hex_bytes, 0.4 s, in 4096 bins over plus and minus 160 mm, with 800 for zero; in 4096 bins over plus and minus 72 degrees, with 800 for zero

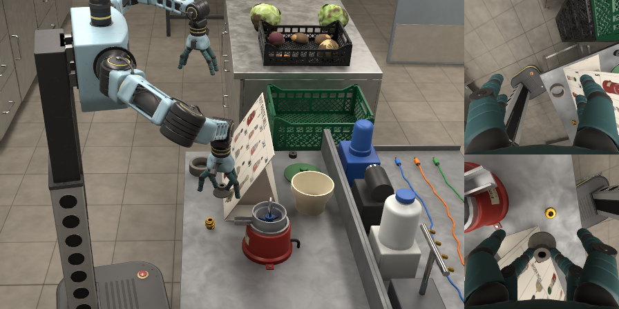R -10 1144 1546, 0 100 0, -96 0 27, 108, tips 18 -62 131, 19 62 131, -19 20 134, -19 -19 135. L -105 972 2078, 0 100 0, 93 0 -36, 112, tips 19 66 131, 19 -66 131, -19 -66 131, -19 66 131. Base. Camera 1292, 1 55 84, 100 -2 0

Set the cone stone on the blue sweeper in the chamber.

9B34B750D8037FC80D08A800800800800800800800800800800800800800800800800800800000800800800800800800800800800800800800800800800
